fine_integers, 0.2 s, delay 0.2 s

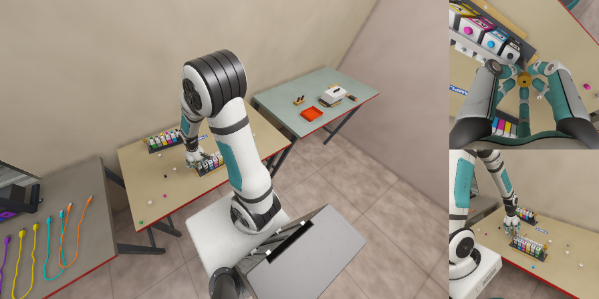R 458 50 107, 0 0 -100, 35 94 0, 32, tips 0 -24 146, 23 -8 146, 14 19 146, -14 20 147, -23 -8 147. Base. Camera 3 149 861, 49 -31 -82, -53 -85 0
45799,4988,10727,-5544,-30886,63,3215,0,-2401,14640,2271,-765,14608,1394,1906,14634,-1441,1995,14654,-2336,-769,14652,0,0,0

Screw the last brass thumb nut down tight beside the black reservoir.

45784,4989,10745,7511,-30487,45,3198,0,-2475,14702,2225,-757,14575,1378,1901,14637,-1451,1967,14657,-2370,-822,14651,-18,4,0
